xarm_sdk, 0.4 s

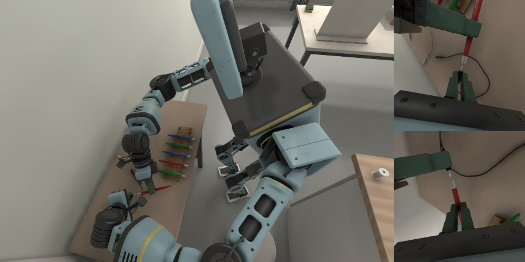R 522 174 55, 0 57 -82, 1 -82 -57, 9. L 612 182 57, 0 -58 -82, 0 82 -58, 8. Base. Camera 367 399 750, -10 -54 -84, -97 23 -4
right.set_servo_cartesian([522.3, 174.3, 54.7, -145.1, 0.0, 0.4])
right.set_gripper_position(68)
left.set_servo_cartesian([612.0, 181.6, 57.3, -144.8, 0.2, 180.0])
left.set_gripper_position(59)
base.move(0.0, 0.0, 0.0)

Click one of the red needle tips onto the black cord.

right.set_servo_cartesian([524.5, 173.9, 55.2, -145.1, 0.0, 0.4])
right.set_gripper_position(3)
left.set_servo_cartesian([609.9, 182.0, 56.7, -144.8, 0.2, 179.9])
left.set_gripper_position(3)
base.move(-0.1, -0.1, 0.0)
